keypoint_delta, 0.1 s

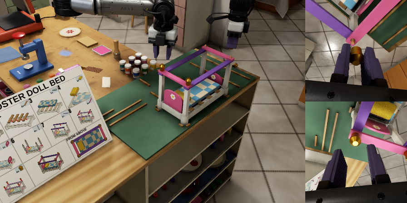R 40 541 955, 1 100 0, 96 -1 -26, 34. L 319 552 1059, -1 100 0, 27 0 96, 21. Base. Camera 817, 0 63 78, 100 -1 0

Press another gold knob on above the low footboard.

R500501501500499500500499500 L503515495496500478507500518 B500500500
